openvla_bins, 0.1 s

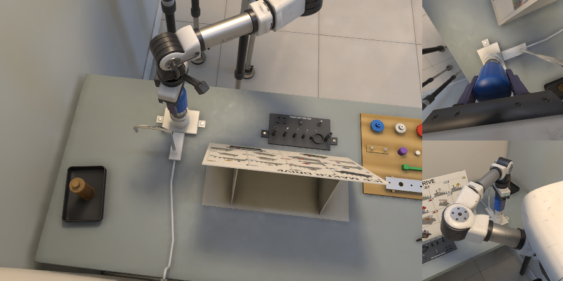R -95 -113 1010, 1 37 93, -25 90 -36, 59. Base. Camera 1901, 0 -36 -93

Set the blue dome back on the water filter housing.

128 131 134 128 128 128 113 128 128 128
